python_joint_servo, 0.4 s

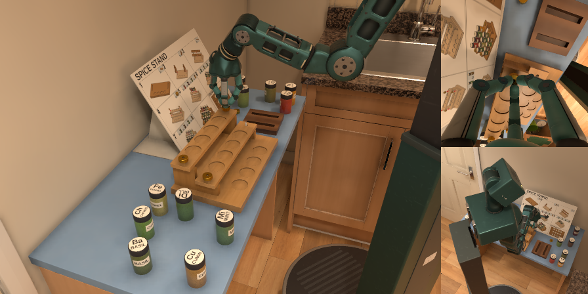R joints -47 15 97 -14 -74 -160, 400 306 135, 0 -1 -100, -90 -44 0, 9, tips 0 -12 152, 11 6 153, -11 6 153. Torso joints 829. Base. Camera -497 797 680, 73 -38 -57, -48 -88 -3
arm.servo_j([-0.823, 0.255, 1.694, -0.249, -1.295, -2.786])
arm.gripper.move(0.009)
arm.move_thumb(0.000, -0.012, 0.152)
arm.move_index(0.011, 0.006, 0.153)
arm.move_middle(-0.011, 0.006, 0.153)
torso.move(0.829)
base.move(0.000, 0.000, 0.000)

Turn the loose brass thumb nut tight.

arm.servo_j([-0.842, 0.265, 1.638, -0.335, -1.290, -2.645])
arm.move_thumb(0.000, -0.013, 0.152)
arm.move_index(0.011, 0.006, 0.152)
